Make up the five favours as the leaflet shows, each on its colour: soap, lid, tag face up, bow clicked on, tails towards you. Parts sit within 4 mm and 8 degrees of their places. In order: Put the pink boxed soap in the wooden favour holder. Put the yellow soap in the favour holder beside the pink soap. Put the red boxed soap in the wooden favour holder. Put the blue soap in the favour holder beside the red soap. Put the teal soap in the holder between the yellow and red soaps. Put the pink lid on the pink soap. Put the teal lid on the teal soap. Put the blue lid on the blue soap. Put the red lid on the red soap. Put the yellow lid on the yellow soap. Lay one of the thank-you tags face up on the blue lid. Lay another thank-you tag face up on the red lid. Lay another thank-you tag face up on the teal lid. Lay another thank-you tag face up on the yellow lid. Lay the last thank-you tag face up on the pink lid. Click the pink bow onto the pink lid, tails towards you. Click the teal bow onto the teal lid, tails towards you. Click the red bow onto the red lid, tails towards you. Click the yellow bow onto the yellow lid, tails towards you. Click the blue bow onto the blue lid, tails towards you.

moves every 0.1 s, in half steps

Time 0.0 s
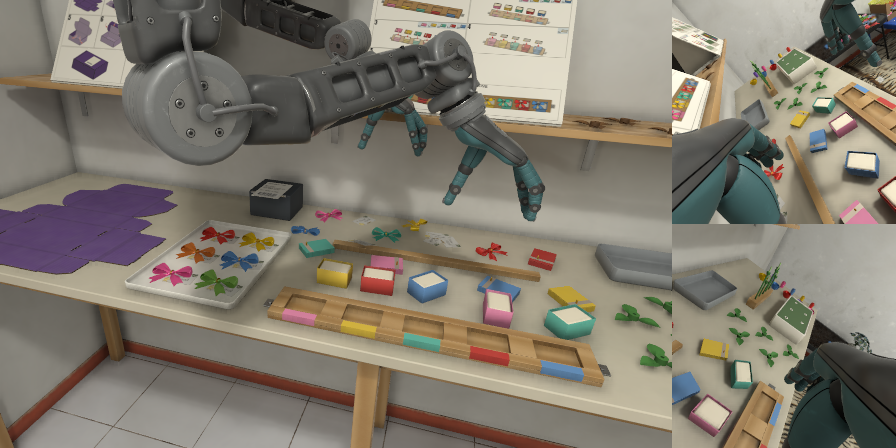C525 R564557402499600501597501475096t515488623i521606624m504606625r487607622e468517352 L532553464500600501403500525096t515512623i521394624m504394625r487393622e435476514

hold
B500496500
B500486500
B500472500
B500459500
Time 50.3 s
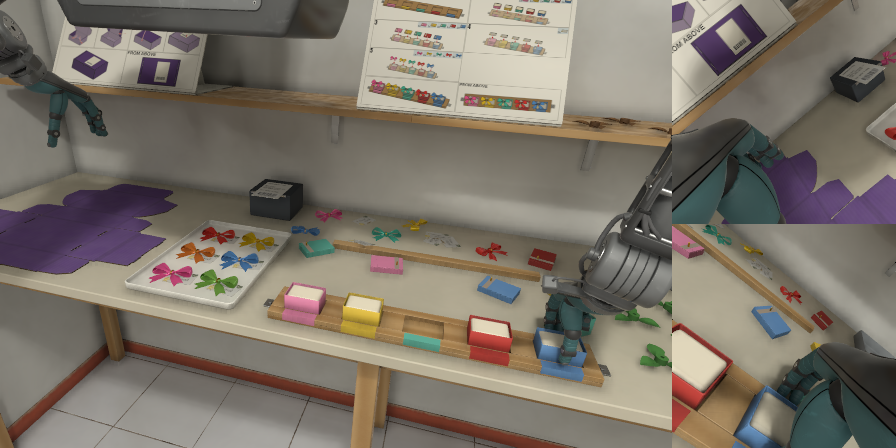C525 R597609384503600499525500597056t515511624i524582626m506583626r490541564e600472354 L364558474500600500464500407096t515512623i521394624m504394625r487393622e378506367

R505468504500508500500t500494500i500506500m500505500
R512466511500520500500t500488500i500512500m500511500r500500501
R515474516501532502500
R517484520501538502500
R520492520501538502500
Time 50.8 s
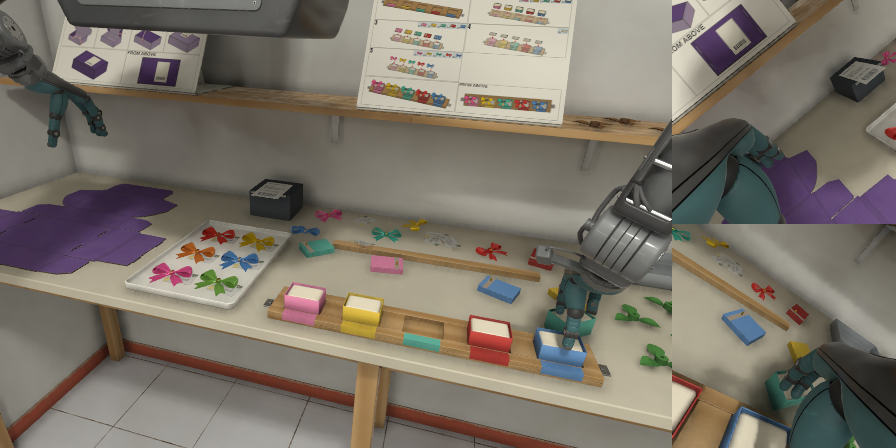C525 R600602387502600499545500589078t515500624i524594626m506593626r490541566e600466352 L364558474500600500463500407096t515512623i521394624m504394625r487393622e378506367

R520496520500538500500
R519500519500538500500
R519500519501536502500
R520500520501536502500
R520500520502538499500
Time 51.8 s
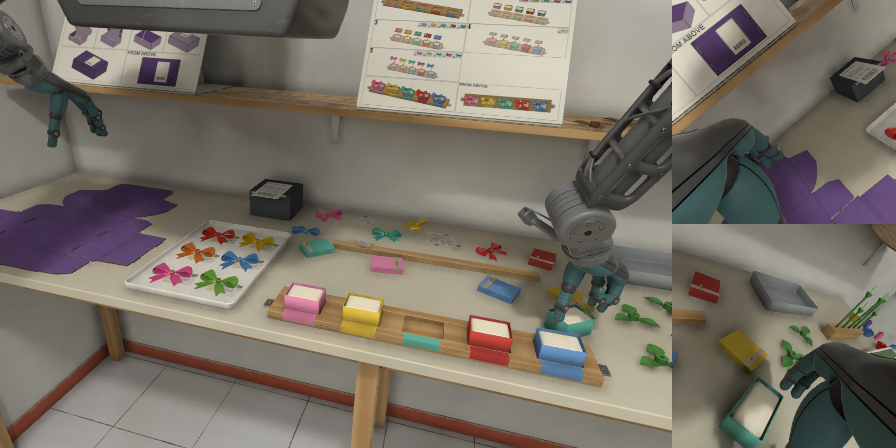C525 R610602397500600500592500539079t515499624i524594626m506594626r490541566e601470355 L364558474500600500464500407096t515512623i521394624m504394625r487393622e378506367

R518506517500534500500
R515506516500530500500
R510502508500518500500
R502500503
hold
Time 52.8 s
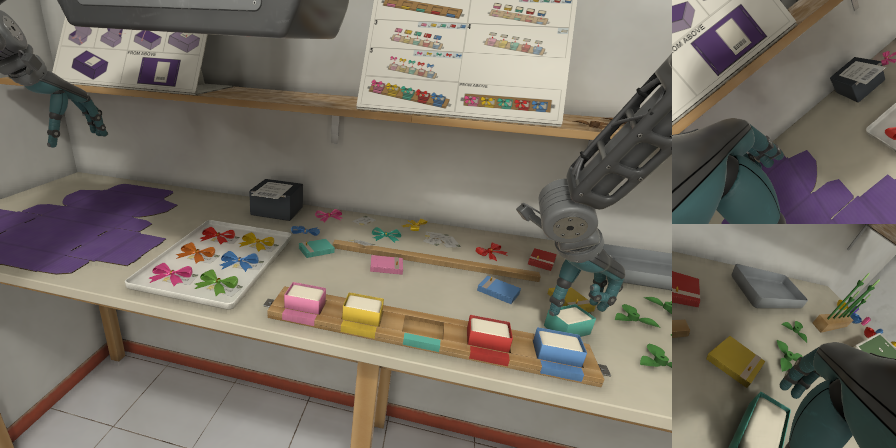C525 R613605403500600500595500530079t515499624i524594626m506594626r490541566e601475359 L364558474500600500464500407096t515512623i521394624m504394625r487393622e378506367

R497528507500492500500
R498526504t500505500i500496500m500495500
R500520500
R502514499t500505500i500496500
R500508500t500505500i500496500m500495500
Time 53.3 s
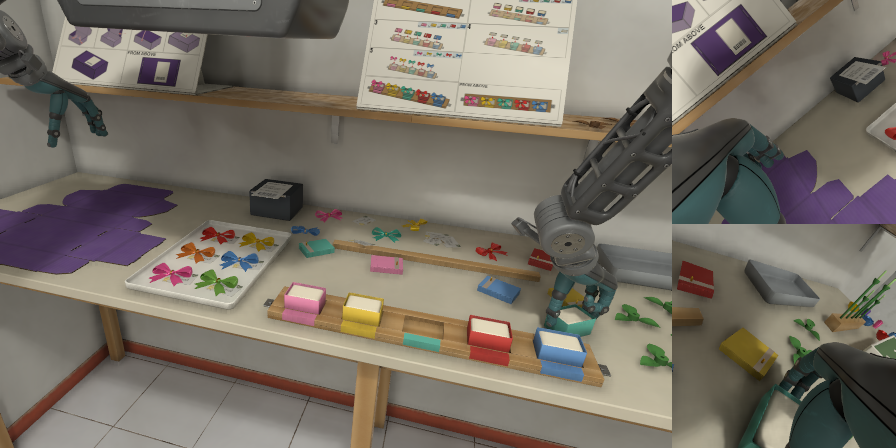C525 R612610404500600500594500533072t515503624i524591626m506589626r490541566e601480361 L364558474500600500463500407096t515512623i521394624m504394625r487393622e378506367

Rt500505500i500496500m500495500
R500500500t500505500i500496500m500495500
Rt500505500i500496500m500501500
Rt500499500i500496500
R500498500t500501500i500500499m500499499
R497484499t500508500i500497500m500495499r500500499
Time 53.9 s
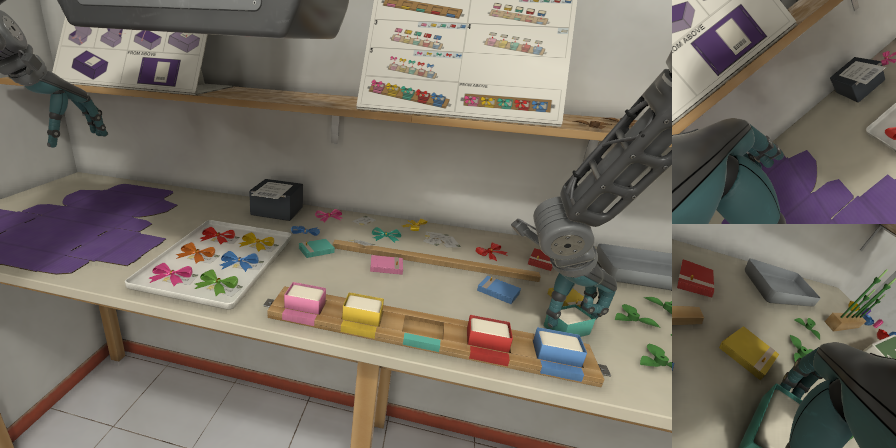C525 R612611404500600500594500533065t515506624i524585625m506587626r490541566e601480361 L364558474500600500464500407096t515512623i521394624m504394625r487393622e378506367

R493466500t501516499i499495500m500492499r500500497
R476454496500506500500t501519499i499492500m500491499
R454450494500512500500m500491499r500500497
R429452493500518500500t501518499i500490500m500489499r500500497
R412456492500522500500
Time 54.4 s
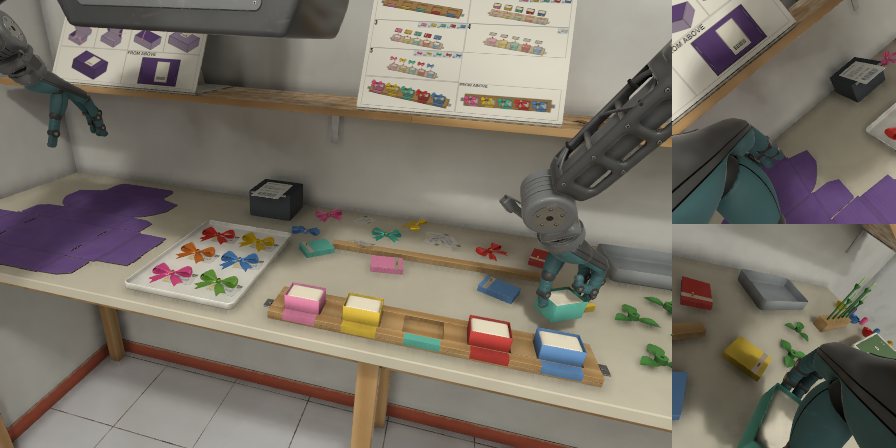C525 R603600403500600500597500526061t516509625i523586625m506585625r490541562e601473357 L364558474500600500463500407096t515512623i521394624m504394625r487393622e378506367

R401468489500524500500t500518498r500500497
R396480490500526500500r500500497
R392492490500528500500
R391500489500528500500t501519498r500501497
R391504489500528500500
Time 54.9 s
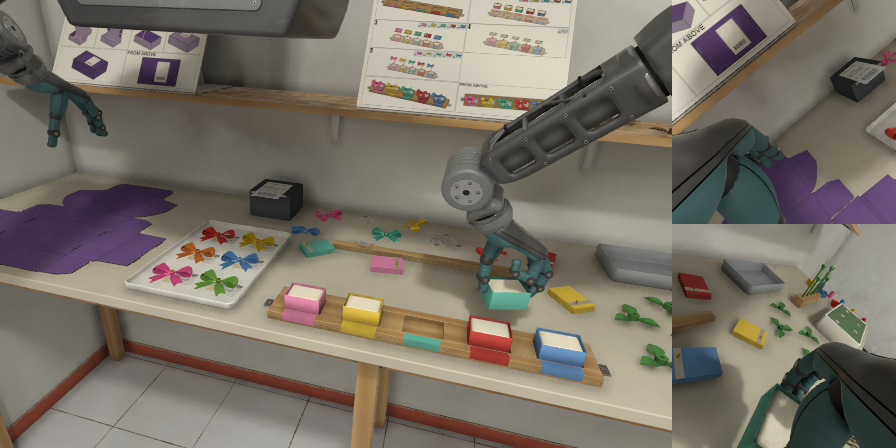C525 R575594400500600500600500501061t515509625i524585626m506585626r490541558e601482361 L364558474500600500464500407096t515512623i521394624m504394625r487393622e378506367

R394508489500526500500e485582543
R399514490500524500500r500501499e478584544
R408520492500522500500
R425530490498520501500
R446534494498514501500e466560503
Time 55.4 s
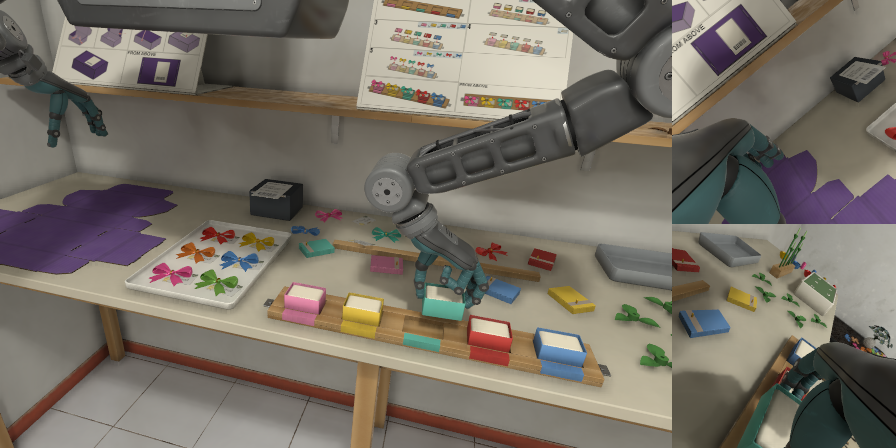C525 R550599397500600500598500480061t515509625i524585626m506585626r490542556e594504371 L364558474500600500464500407096t515512623i521394624m504394625r487393622e378506367

R467530497500508500500e471544488
R479520497500506500500e478528488
R490510499e490512495
Re498502497
hold
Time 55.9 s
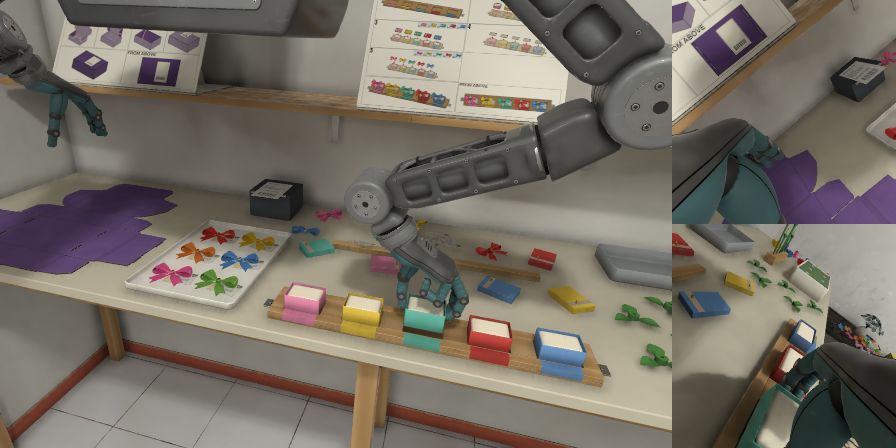C525 R545604397500600500597500475061t515509625i524585626m506585626r490542556e589511369 L364558474500600500463500407096t515512623i521394624m504394625r487393622e378506367

hold
R503504501495500503500
R504510502489500505500
R504512502490498504500
R501512502
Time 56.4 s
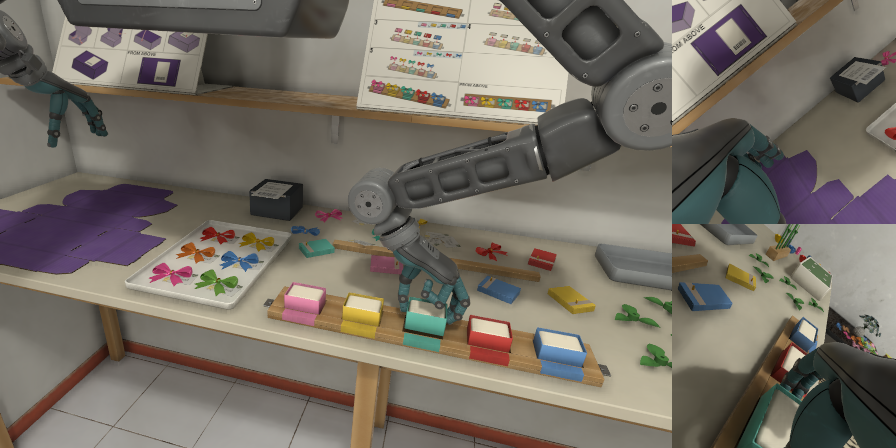C525 R545605397498600495597501475061t515509625i524585626m506585626r490542556e589511370 L364558474500600500464500407096t515512623i521394624m504394625r487393622e378506367

R500512500498500501500
R500512500
Re496506493
hold
hold
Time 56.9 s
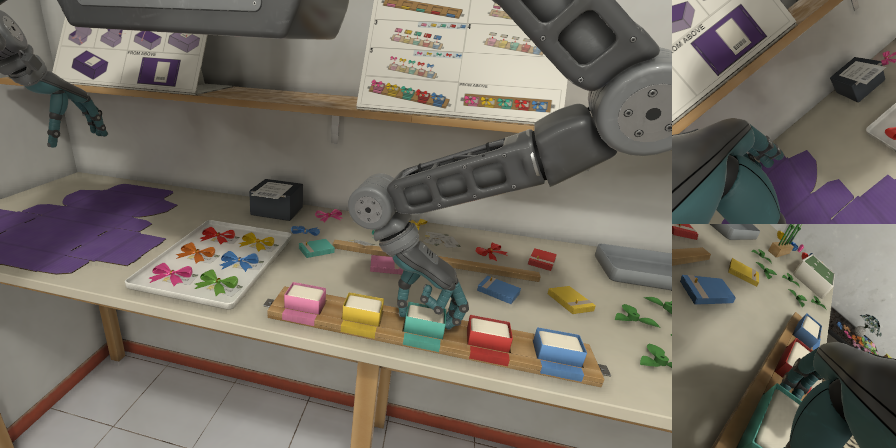C525 R545608397497600494597501475061t515509625i524585626m506585626r490542556e588513369 L364558474500600500464500407096t515512623i521394624m504394625r487393622e378506367

hold
R500504500
R500508500t502514499i499494500m500493499r500501500
R500508500t500505500i500498500m500497500r500501500
Rt500499500i500501500m500501500r500499500e496502493
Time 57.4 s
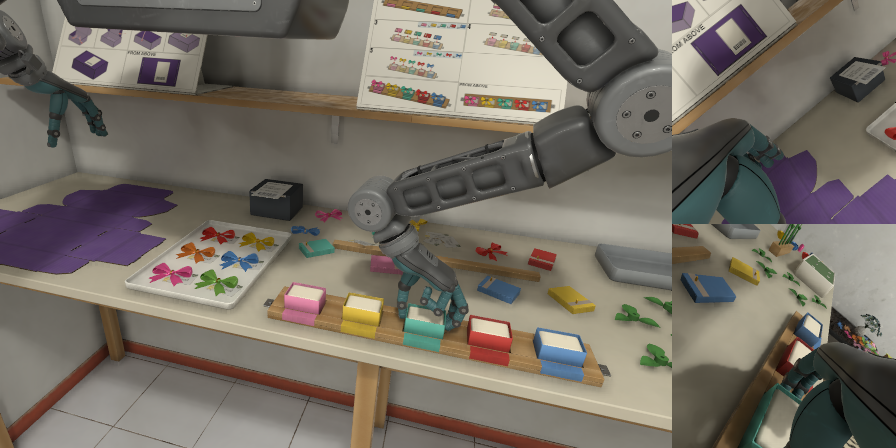C525 R545608397498600494597501475061t516509625i524585626m506585625r490543556e588513369 L364558474500600500463500407096t515512623i521394624m504394625r487393622e378506367

R500502500t500497500i500503500m500503500r500499500
Rt500496500i500505500m500506500
Rt500493500i500507500m500508500r500499504
Rt500495500i500505500m500505500r500499505
Rr500500507
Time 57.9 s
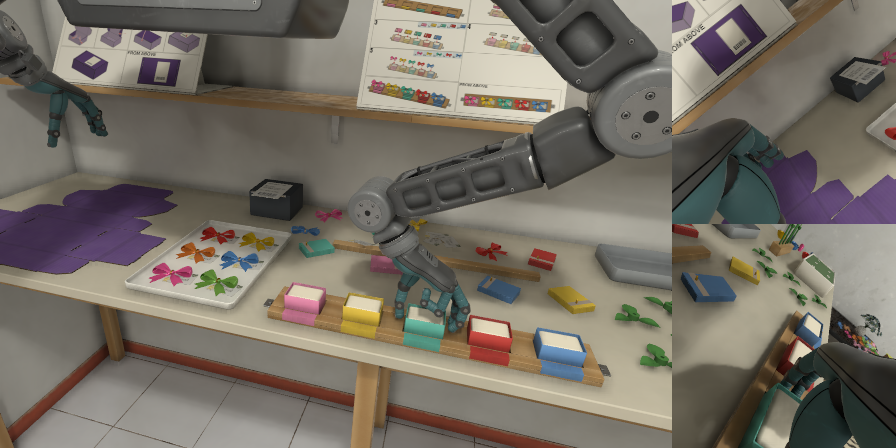C525 R545609397498600494597501475076t515501625i524592626m506593626r490541559e587513369 L364558474500600500464500407096t515512623i521394624m504394625r487393622e378506367

Rr500499506
hold
R500496500r500499503e496502490
R498484501
R498472504t500497500i500504500m500504500
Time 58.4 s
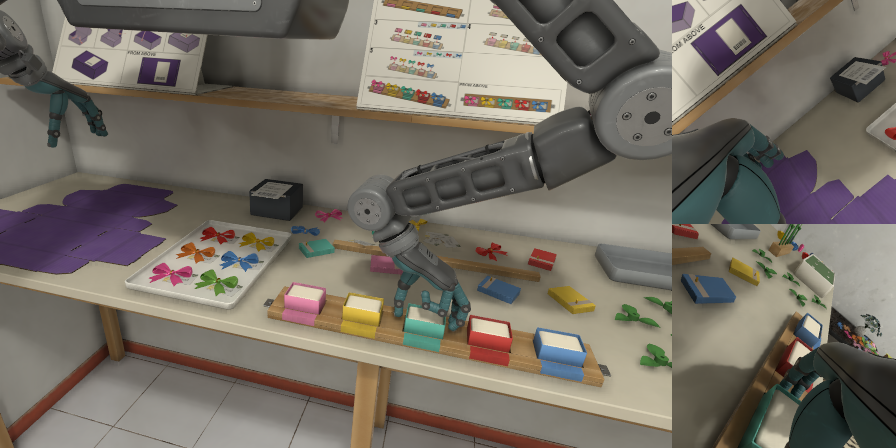C525 R545607397498600494597501475077t515501625i524592626m506593626r490540566e587513367 L364558474500600500464500407096t515512623i521394624m504394625r487393622e378506367

R496466524500498500500
R491468546502496499500
R486484571502496499500
R481500586502494499500
R480510596503494498500
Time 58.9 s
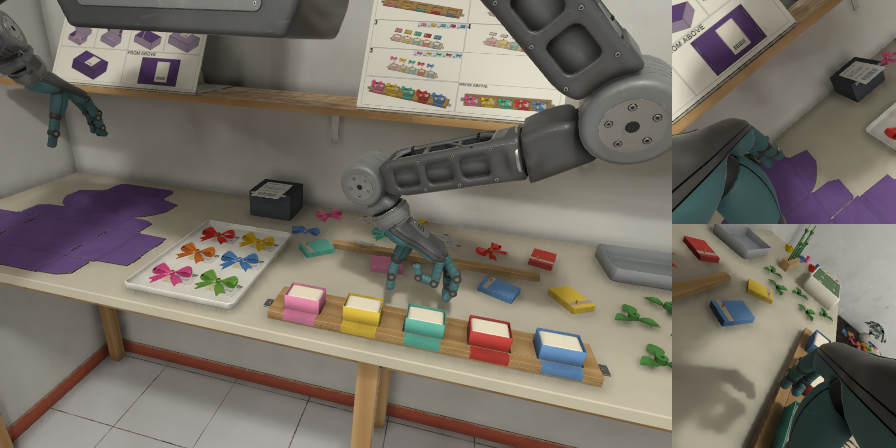C525 R542602411498600495598501479084t515498624i524596626m506597626r490540566e585517373 L364558474500600500464500407096t515512623i521394624m504394625r487393622e378506367

R479512598504494500500e474536559
R479512598504492500500e471532563
R481512597504492500500e469528560
R480514591504494500500e467526556
R483514584504494500500e469522553
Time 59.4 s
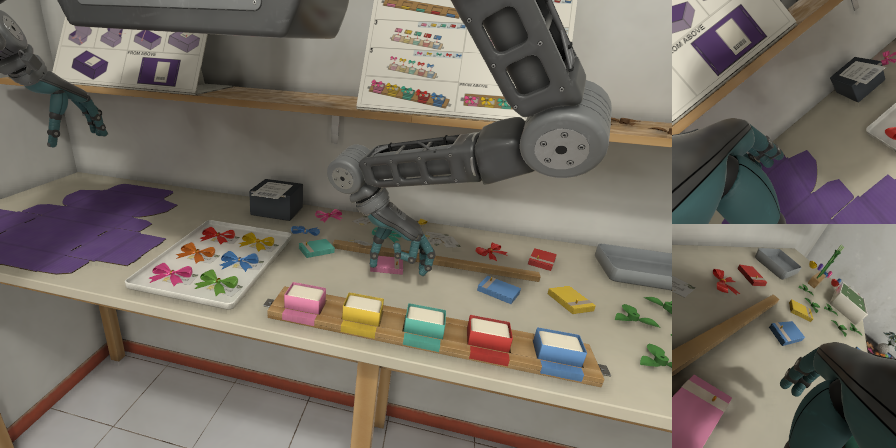C525 R537605436499600498599500485084t515498624i524596626m506597626r490540566e577525388 L364558474500600500464500407096t515512623i521394624m504394625r487393622e378506367

R486512571e474516545
R489510554502496499500
R491506539
R494504525503498501500
R499502513
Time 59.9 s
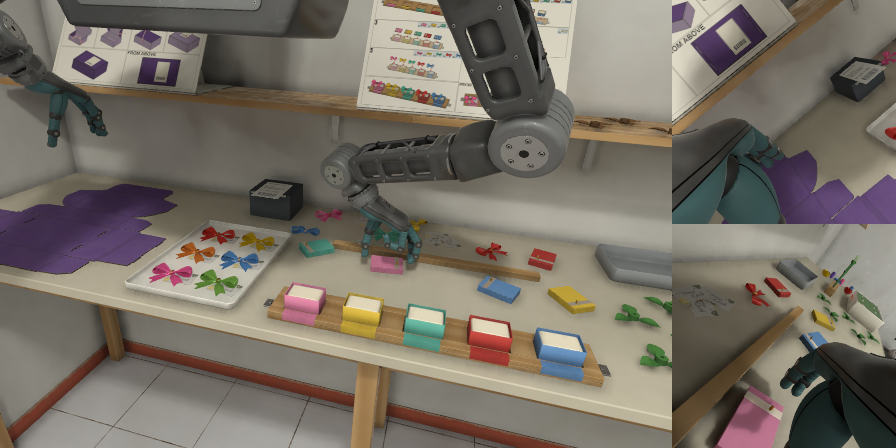C525 R534608450500600500599500488084t515498624i524596626m506597626r490540566e572528397 L364558474500600500464500407096t515512623i521394624m504394625r487393622e378506367

R499502503500498500500
hold
hold
R501504509
R503512517
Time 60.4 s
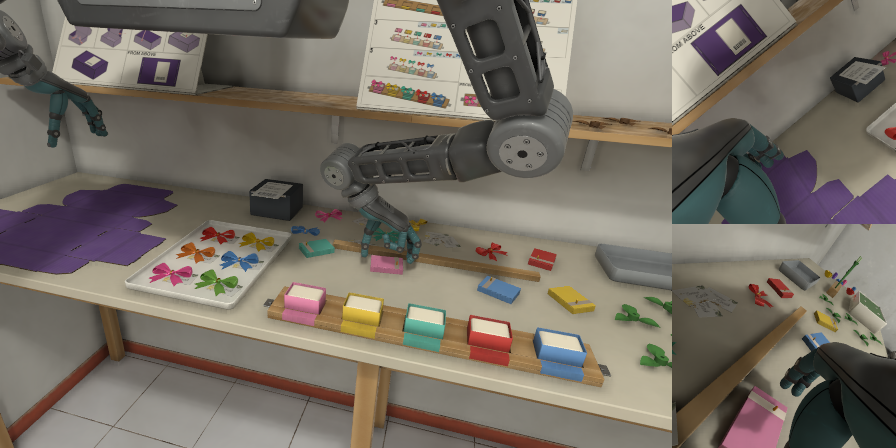C525 R534608451500600500599500489084t515498624i524596626m506597626r490540566e572528398 L364558474500600500463500407096t515512623i521394624m504394625r487393622e378506367

R503522517
R503528508500498500500t500505500i500496500m500496500
R499526503
R500518500i500496500m500496500
R500510500t499504500i500496500m500495500
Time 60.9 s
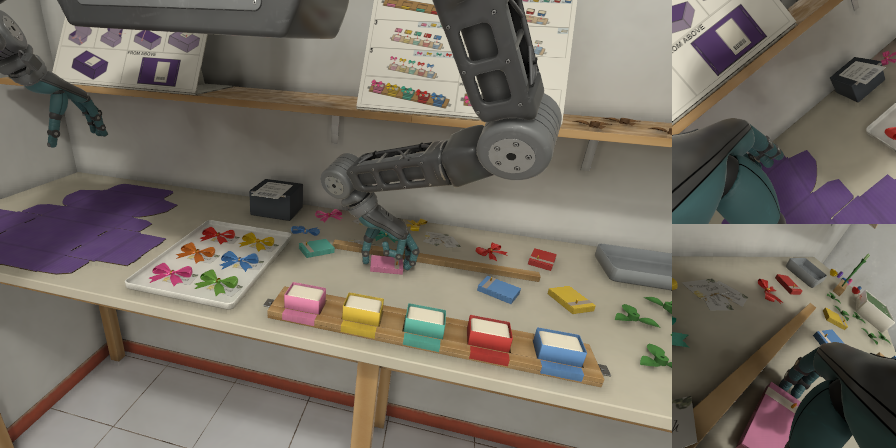C525 R535614454500600500599500489075t516502625i524592626m506593626r490540566e569530399 L364558474500600500463500407096t515512623i521394624m504394625r487393622e378506367

Rt499504500i500496500m500495500
Rt500504500i500496500m500495500
Rt500504500i500496500m500495500
Rt500499500i500501500m500500499
R500498500t500506500i500498500m500497499r500500499
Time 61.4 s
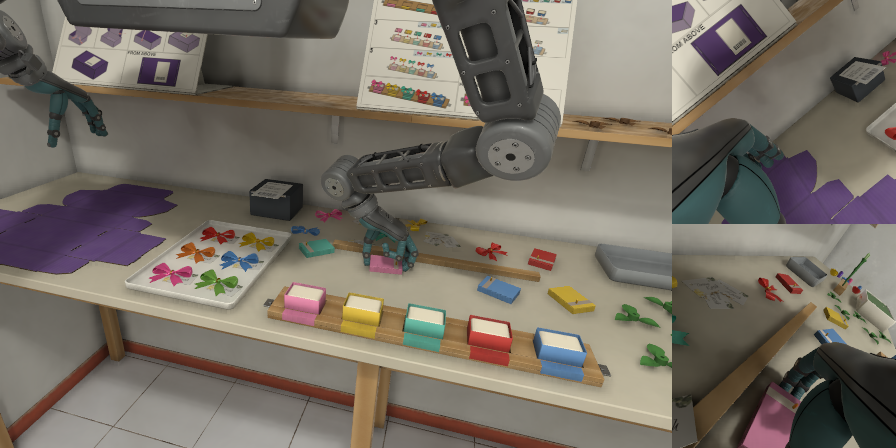C525 R535615453500600500599500489069t515504624i524588626m506588626r490540566e569530399 L364558474500600500463500407096t515512623i521394624m504394625r487393622e378506367

R498484497500494500500t501514500i499495500m500495499r500500497
R493472493500486500500t501519499i499492500m500492499
R490476488500476500500r500500497e522486498
R483486485500468500500t500517499i500490500m500490499r500500497e522484498
R482490483500464500500t500517499m500489499
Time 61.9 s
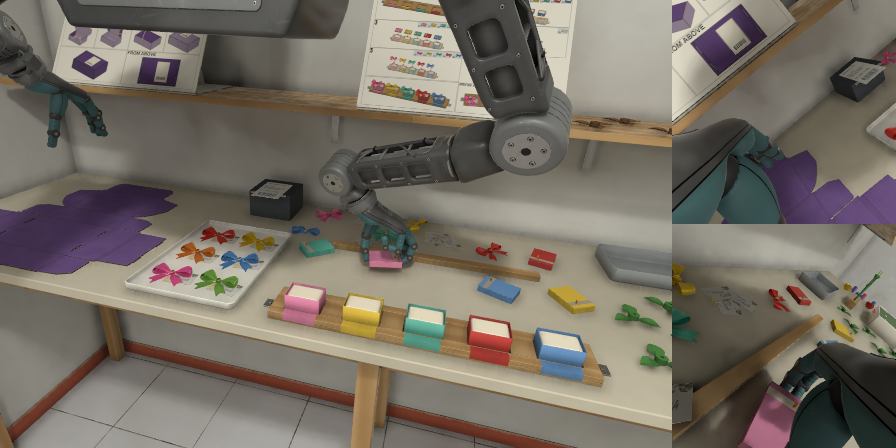C525 R533610451500600500600500506065t515508624i524588625m506588625r490540562e573527398 L364558474500600500464500407096t515512623i521394624m504394625r487393622e378506367

R480492480500462500500r500500497
R480492480500462500500r500500497
R481492481500462500500
R481492481500462500500r500501497
R483492480500462500500e521484499
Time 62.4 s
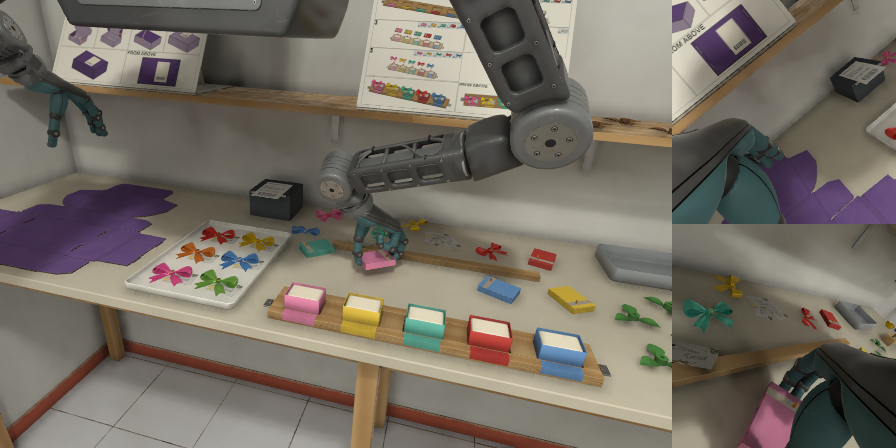C525 R527608446500600500592500540065t515507625i524587626m507587625r490540558e578524396 L364558474500600500463500407096t515512623i521394624m504394625r487393622e378506367

R483492480500462500500e522482501
R481492481500462500500r500501499
R480492480498462501500
R481492481498462501500
R484492482500462500500r499501499
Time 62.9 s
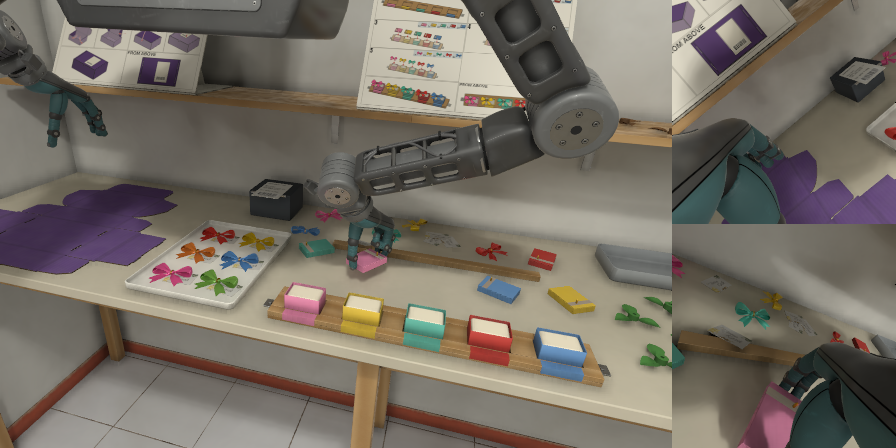C525 R522605441500600500572500570065t515507625i524587626m507587625r490542556e583520395 L364558474500600500463500407096t515512623i521394624m504394625r487393622e378506367

R481492481500464500500e516482499
R480492480500464500500e515480502
R481492481500462500500e516480499
R481492481500462500500e517482497
R483492480500462500500e517482497
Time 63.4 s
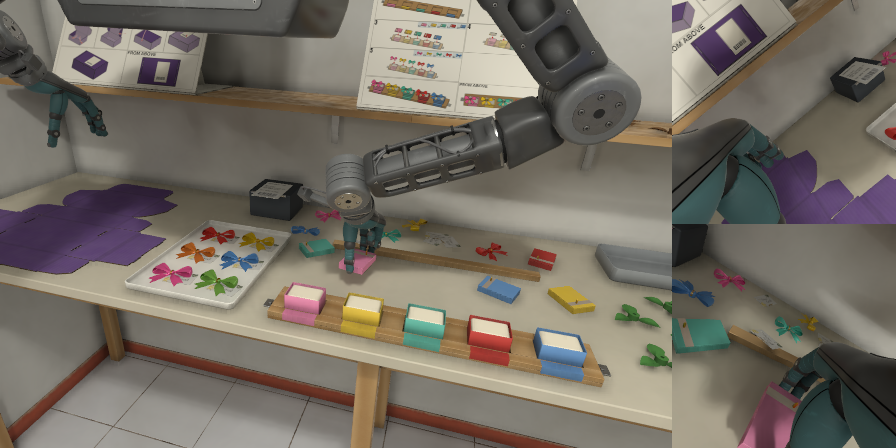C525 R517603436500600500544500590065t515507625i524587626m507587625r489543555e587515394 L364558474500600500463500407096t515512623i521394624m504394625r487393622e378506367

R481492481500462500500e518480498
R481492481498462501500
R481492481498462501500
R483492480500462500500
R483492480500462500500
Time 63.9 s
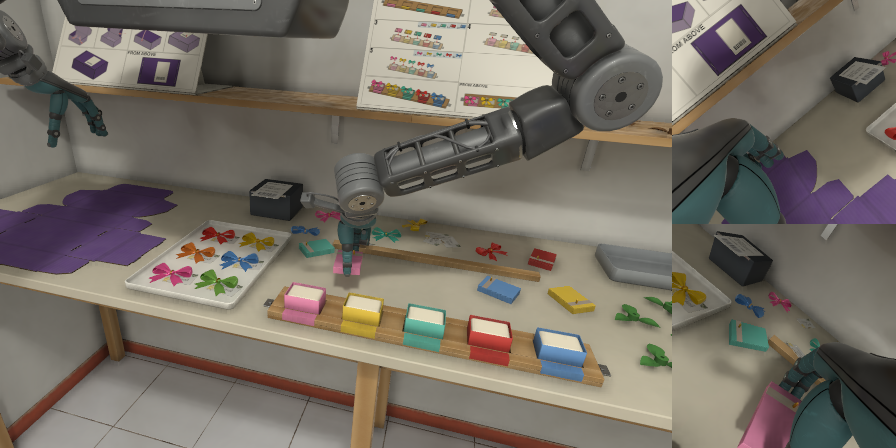C525 R512601431500600500509500600065t515507625i524587626m507587625r489543555e591510393 L364558474500600500463500407096t515512623i521394624m504394625r487393622e378506367

R481492481500464500500
R481492481500464500500e512486485
R481492481498462501500e511486484
R483494480498462501500e510488479
R482496483500462500500e509488485
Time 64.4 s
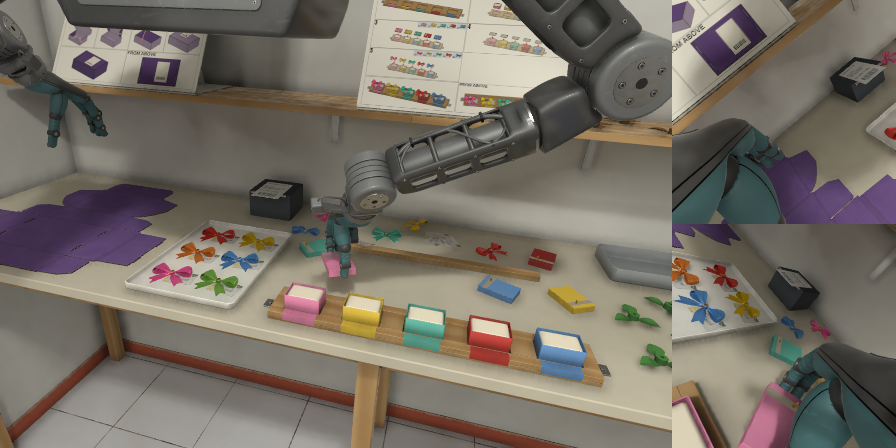C525 R507599426500600500475500597065t515507625i524587626m507587625r489543555e593506390 L364558474500600500464500407096t515512623i521394624m504394625r487393622e378506367

R481500481500462500500
R481502481500462500500e506490498
R483502480498462501500e505494492
R483502480498462501500
R481502481500462500500e503496501
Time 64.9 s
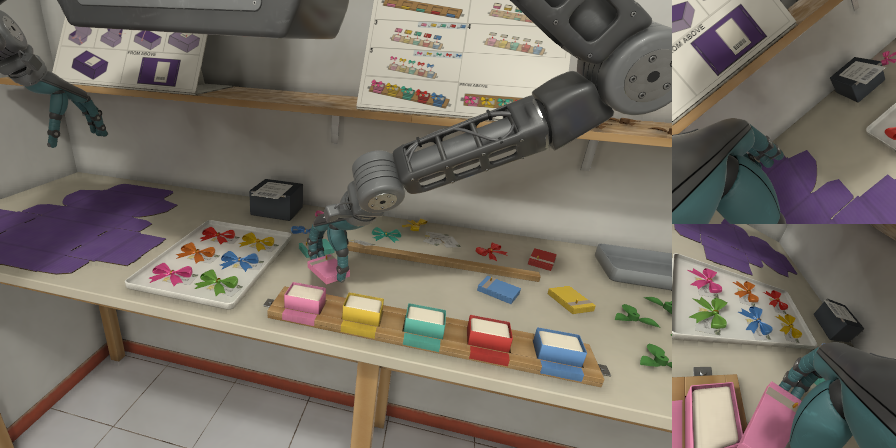C525 R502599420500600499442501582065t515507625i524587626m507587625r489543555e595504389 L364558474500600500464500407096t515512623i521394624m504394625r487393622e378506367

R482502483500466500500e500498504
R490502488498480501500
R498500497500492500500
hold
hold
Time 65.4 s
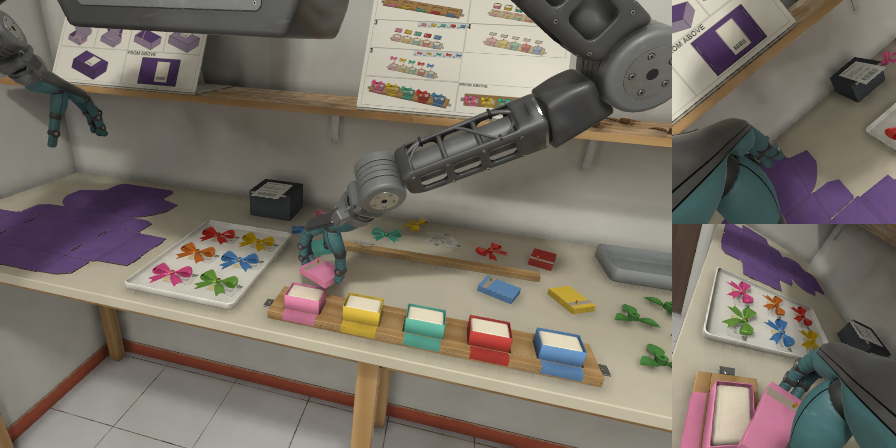C525 R500599418501600500430500571065t515507625i524587626m507587625r489543555e595504390 L364558474500600500464500407096t515512623i521394624m504394625r487393622e378506367

R490502492498484501500
R483502485498468501500e499500513
R482502483500462500500e497500514
R483504480500464500500e497500521
R481504481500462500500e494500532
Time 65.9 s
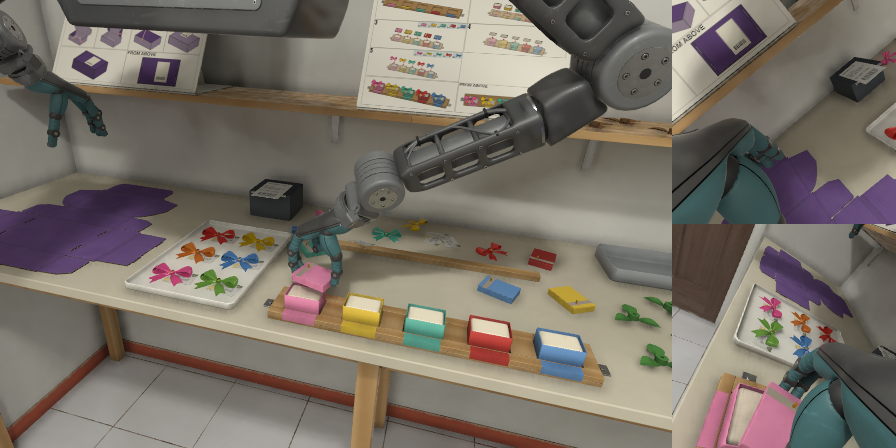C525 R496600414500600500414500551065t515507625i524587626m507587625r489543555e595504394 L364558474500600500463500407096t515512623i521394624m504394625r487393622e378506367

R482502483500462500500t502517499m499491500e494500535
R484502482500466500500e491502534
R486502485500470500500e493502533
R490502492498482501500e493502523
R496500498
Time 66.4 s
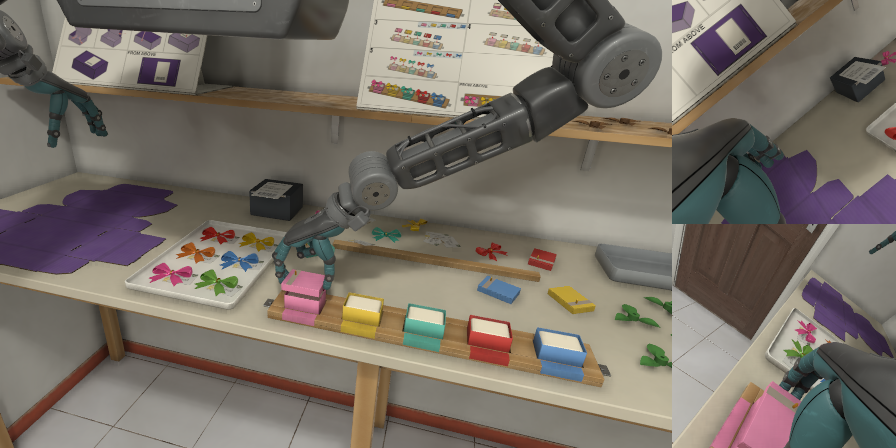C525 R492601411500600500403500526065t516507625i524587626m506587626r489543555e593504402 L364558474500600500464500407096t515512623i521394624m504394625r487393622e378506367

hold
hold
R503506501500498500500
R503510501500496500500t500517499m500491499
R503510501500496500500
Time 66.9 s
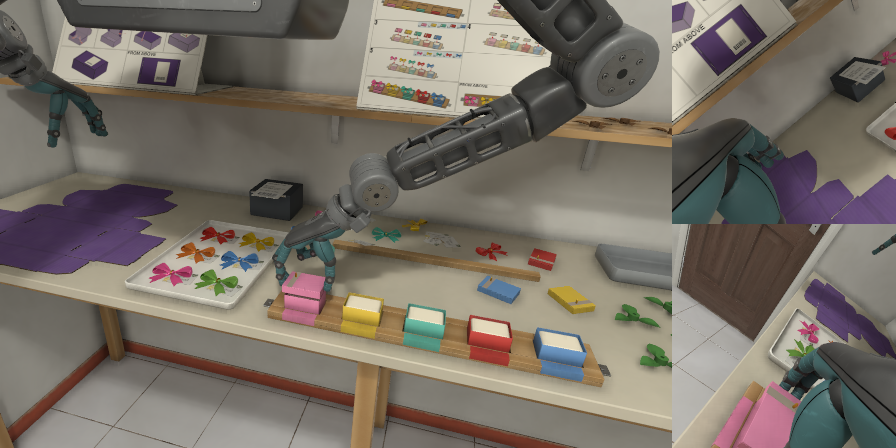C525 R493601410500600500403500524065t516507625i524587626m506587626r489543555e593504403 L364558474500600500463500407096t515512623i521394624m504394625r487393622e378506367

R500510500
R503512501500498500500
R500512500
R500510500
R500512500t499518499
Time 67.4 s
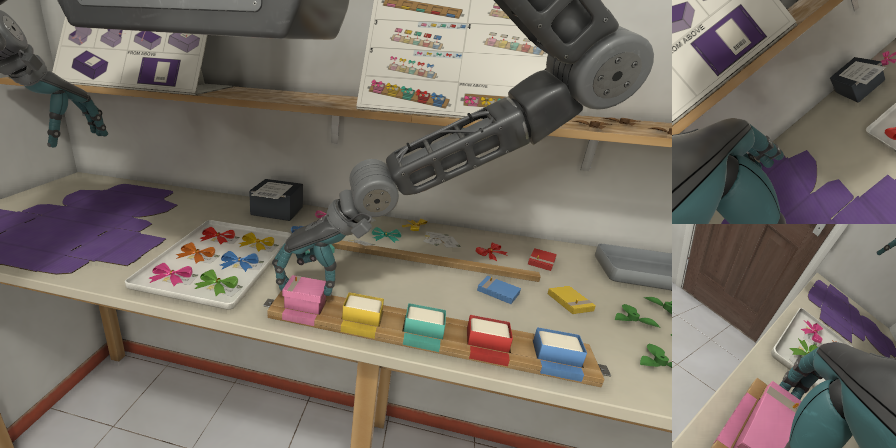C525 R493604410499600500402499522065t516507625i524587625m506587625r489543555e592505403 L364558474500600500463500407096t515512623i521394624m504394625r487393622e378506367

hold
hold
hold
hold
hold
hold
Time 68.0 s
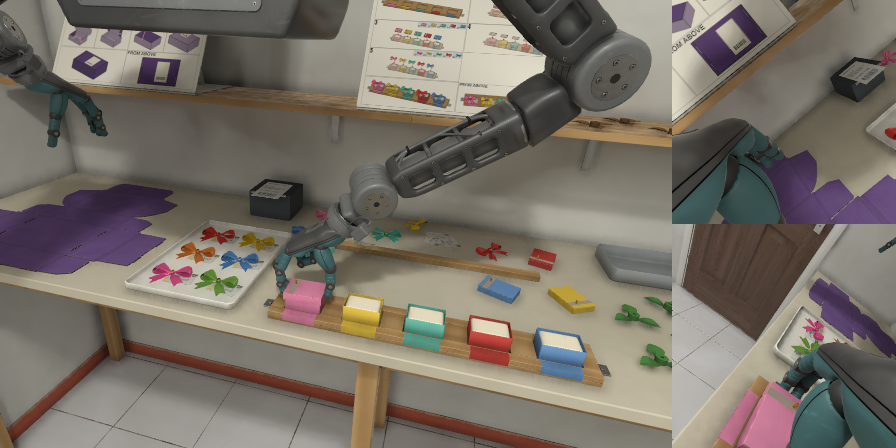C525 R493605410500600500403500522065t514507624i524587625m506587626r489543555e591506403 L364558474500600500464500407096t515512623i521394624m504394625r487393622e378506367

hold
hold
R499504498
R499508498
R499508498
R502508499t501514499i499494500m500493499
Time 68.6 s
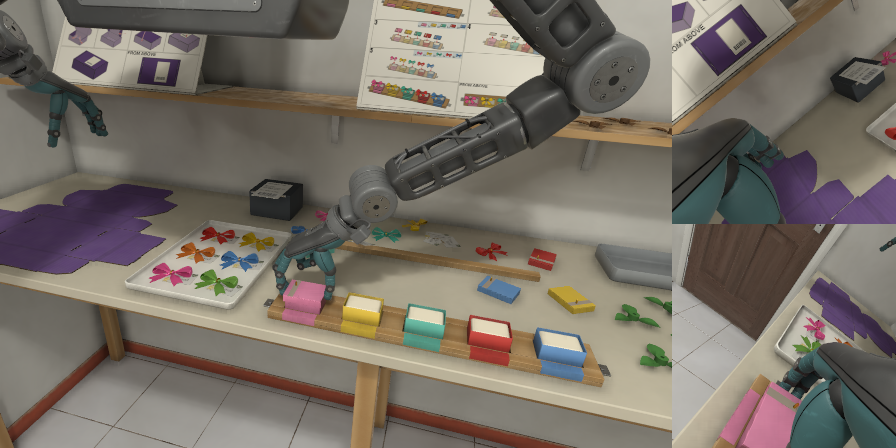C525 R493606410500600500403500522065t514507624i524587625m506587626r489543555e591506403 L364558474500600500463500407096t515512623i521394624m504394625r487393622e378506367

Rt500505500i500498500m500498500
Rt500499500i500501500m500501500
Rt500497500i500503500m500503500
R500502500t500495500i500505500m500505500
Rt501493500i500507500m500507500r500498505
Rt501495500i500505500m500505500r500499505
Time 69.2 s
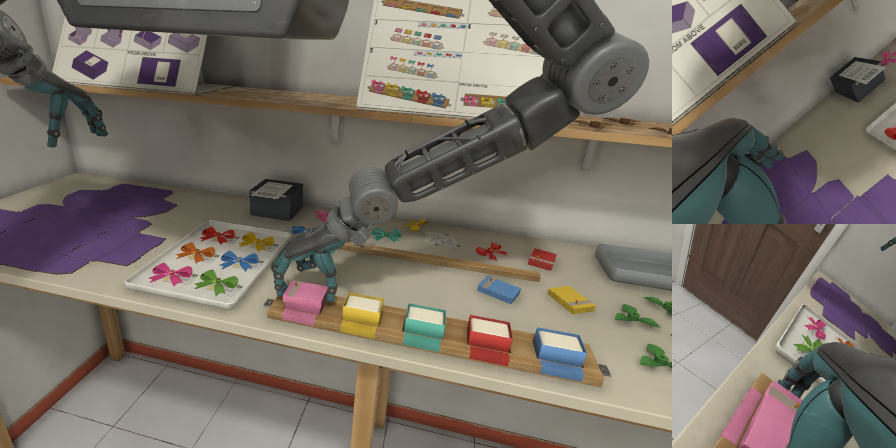C525 R493607410500600500403500522079t514500624i524594626m506594626r489542558e591507403 L364558474500600500464500407096t515512623i521394624m504394625r487393622e378506367

R500500500i500502500r501499505
Rr501499506
hold
R500498500r500499504
R500484500r500500502
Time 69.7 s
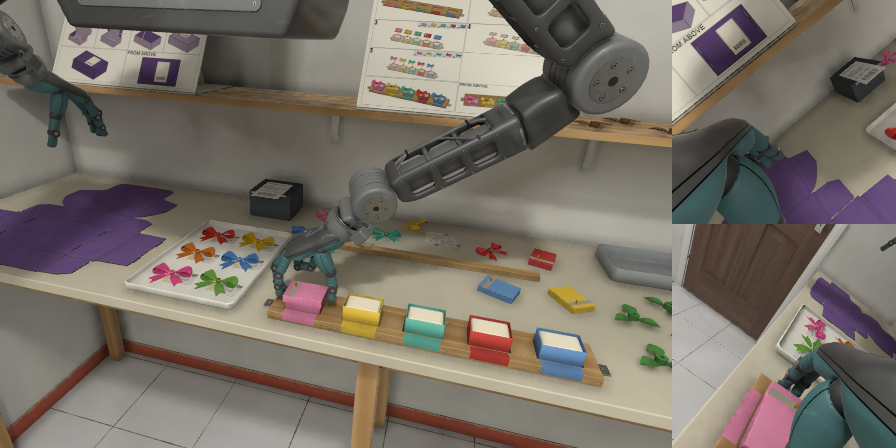C525 R493607410500600500402500522081t515498624i524595626m506595626r490540565e591507403 L364558474500600500463500407096t515512623i521394624m504394625r487393622e378506367

R500468504500502500500t500505500i500495500m500495500
R502466525500512500500r500500501
R503474550500520500500t500505500
R504488571500528500500t500505500i500496500m500495500
R508500583500534500500t500503500i500499500m500499500
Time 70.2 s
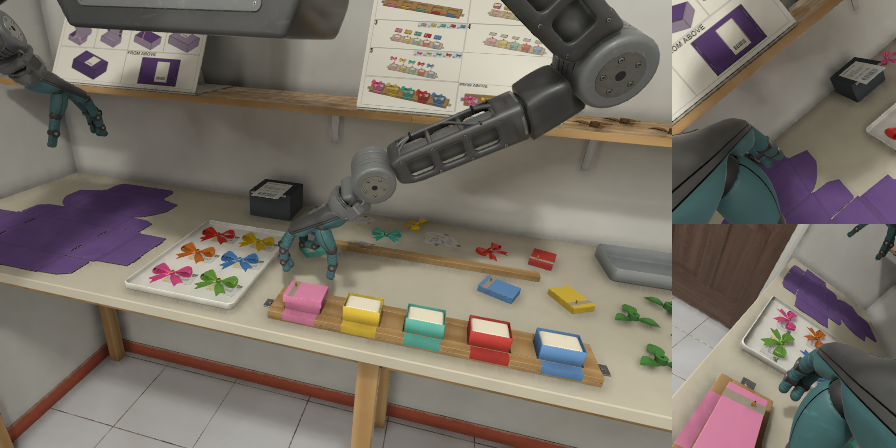C525 R494600422500600500408500538069t515505624i524589625m506589626r490540566e593504402 L364558474500600500464500407096t515512623i521394624m504394625r487393622e378506367

R507508586500538500500t500509500i500496500m500496499r500500498e489516498
R505510587502538499500t500503500i500499500m500498500r500500499
R506510588502536499500t500509500i500495500m500495499r500500498
R508510587500536500500t500498500i500499500m500499500r500500501
R508508587500536500500t500497500
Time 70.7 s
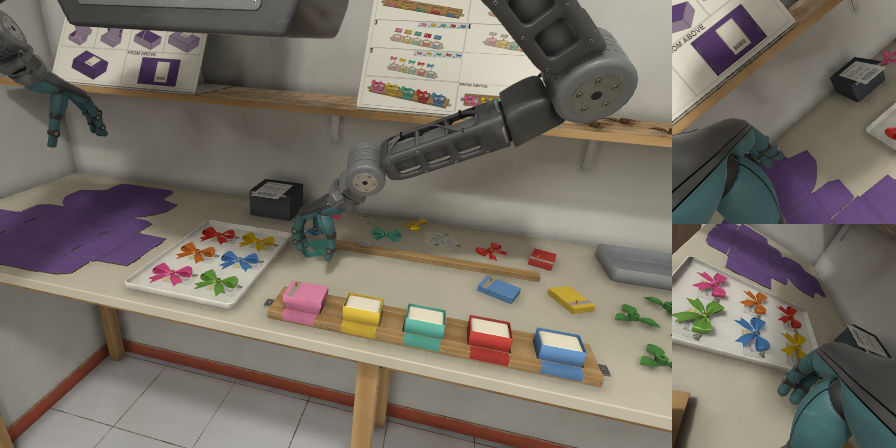C525 R496603445500600499426501567059t515511624i524585625m506585625r490540565e589509403 L364558474500600500464500407096t515512623i521394624m504394625r487393622e378506367

R505510587502536499500e477526512
R505512587503536501500i500501500m500501500e473528517
R506514584503536501500e471528518
R507514574502532499500
R504512559500526500500
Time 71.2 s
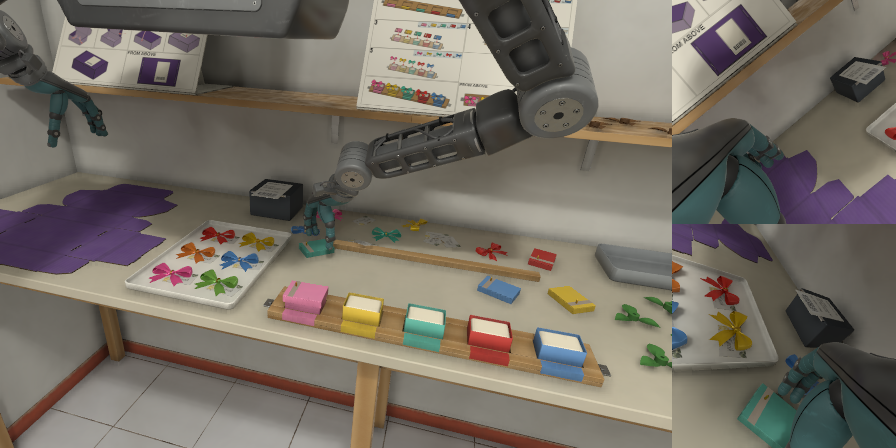C525 R497607467500600499450501587063t515508624i524586626m506586625r490540566e582516408 L364558474500600500464500407096t515512623i521394624m504394625r487393622e378506367

R503510543500518500500
R502506529502512499500
R500502514
hold
R500500500500500500500
hold
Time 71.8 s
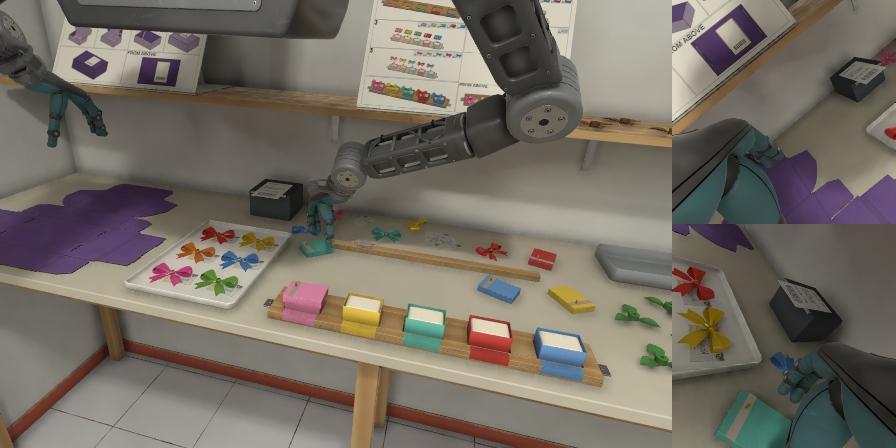C525 R497608472500600500457501590064t515508624i524586626m506586625r490540566e579518409 L364558474500600500464500407096t515512623i521394624m504394625r487393622e378506367

R499500498
R491506494
R486512490
R487522491
R492528495t500505500i500495500m500495500
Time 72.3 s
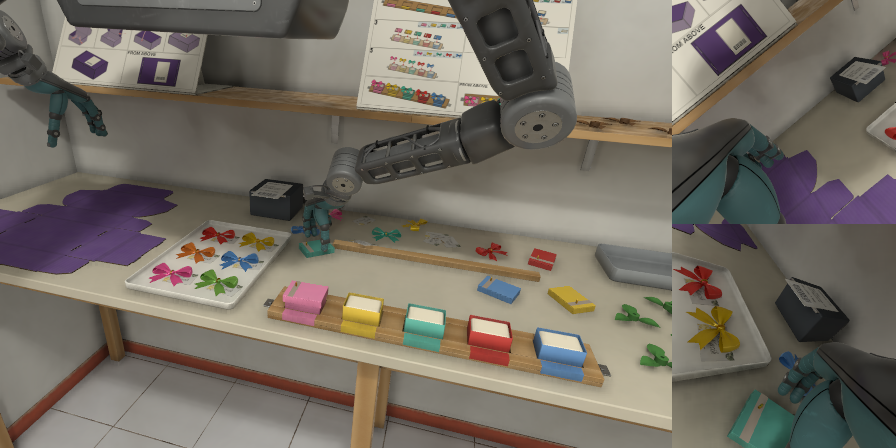C525 R495610470500600499457501590064t515508624i524586626m506586625r490540566e577520409 L364558474500600500464500407096t515512623i521394624m504394625r487393622e378506367

R498526497
R497518499t500505500
R500510500t500504500i500495500m500495500
Rt500504500i500495500m500495500
R503502501t500504500i500495500
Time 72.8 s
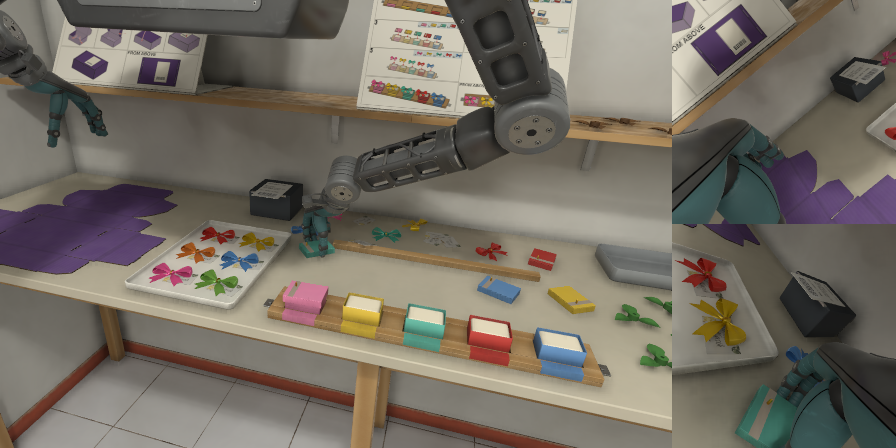C525 R495615470500600499457501590050t515514624i524579626m506579625r490540566e575522408 L364558474500600500463500407096t515512623i521394624m504394625r487393622e378506367

Rt500499500i500495500m500495500
Rt500503500i500498500m500499500
R500498500t500511499i500496499m500497499r500500498
R501484497t501519498i499494499m500495499r500500497
R505468492500502500500t501519497i499493499m500493498
R519462474501508502500t501518497i499490499m500491498r500500497e529482475
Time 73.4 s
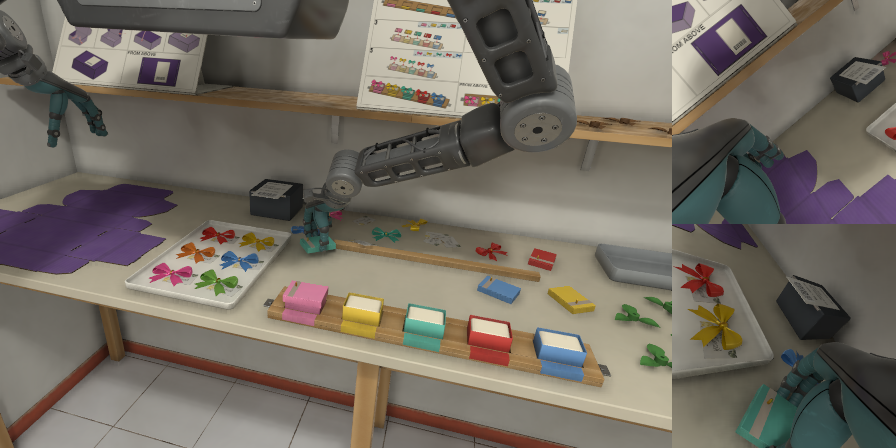C525 R496610469500600500458500591046t515516624i523577625m506577625r490540563e577521407 L364558474500600500464500407096t515512623i521394624m504394625r487393622e378506367

R534468450501514502500m500490498r500500497e537482450
R550478426500520500500i499489498e541482427
R559482413500524500500r500500497e540478413
R561484409500524500500
R562486407500524500500i499491499r500501497
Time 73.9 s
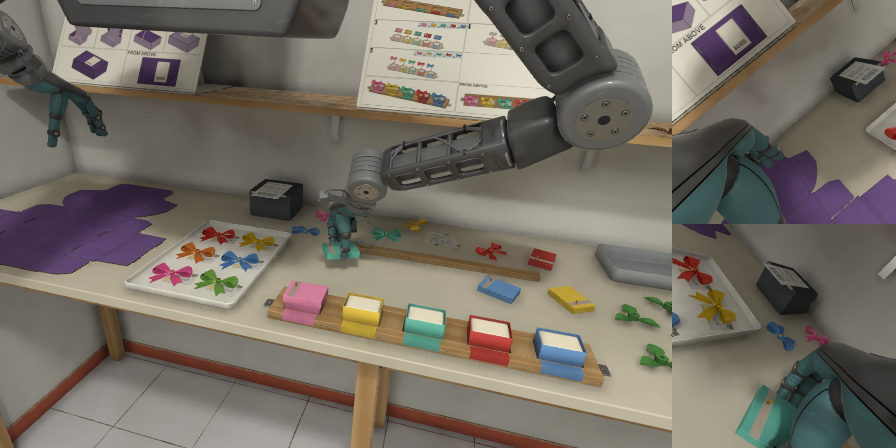C525 R510604448500600500477500597045t515516624i523576625m506576625r490540559e587515388 L364558474500600500463500407096t515512623i521394624m504394625r487393622e378506367

R562486407500524500500
R563486408500526500500
R563486408500526500500r500501499e525446432
R563486408500524500500
R563486408499524498500
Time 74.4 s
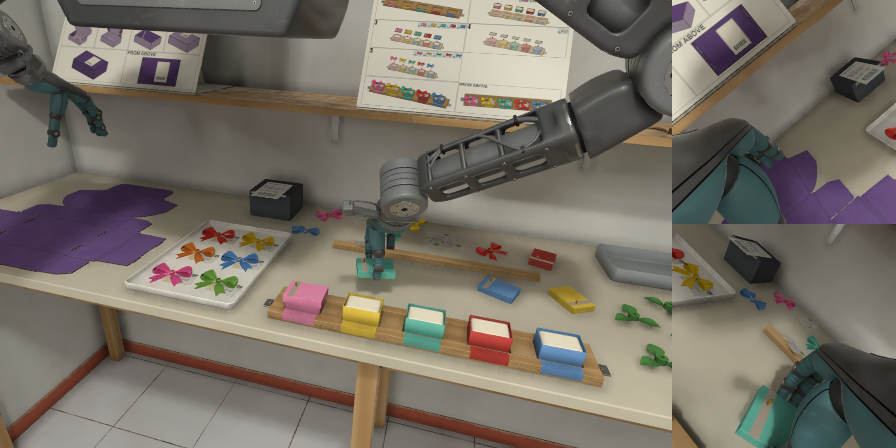C525 R527600423500600500500500600045t515516624i523576626m506576625r490542557e595502367 L364558474500600500463500407096t515512623i521394624m504394625r487393622e378506367

R563490408499526498500r500501499
R561498409500526500500
R558504416500522500500
R549506428500518500500
R541506441500516500500
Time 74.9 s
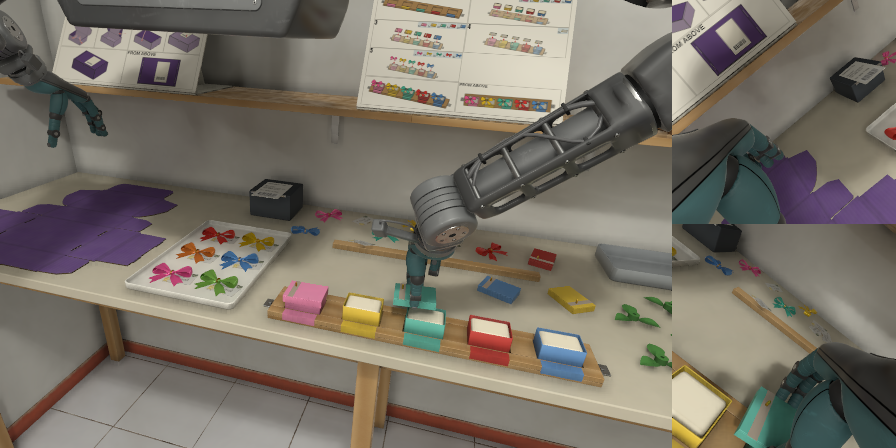C525 R542600402500600500520500598045t515516624i523576626m506576625r490543556e597488357 L364558474500600500463500407096t515512623i521394624m504394625r487393622e378506367

R528504458500512500500
R519502474500508500500
R509502487
hold
hold
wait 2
